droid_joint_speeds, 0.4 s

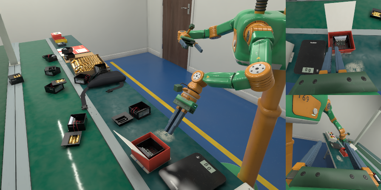R joints 49 44 -51 74 -33 92 -109, 320 -60 314, -37 92 -7, 87 38 32, 80. L joints 0 72 -25 114 19 -74 -84, 362 425 135, 41 52 -75, 79 -61 1, 9. Torso joints 864. Camera 270 1046 640, 26 -83 -49, -96 -28 -4

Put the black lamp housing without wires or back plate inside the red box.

[0.00, -0.01, 0.00, -0.01, 0.00, 0.00, 0.00, 0.00, -0.16, 0.23, 0.07, 0.52, 0.08, -0.29, 0.29, 0.12, 0.000]
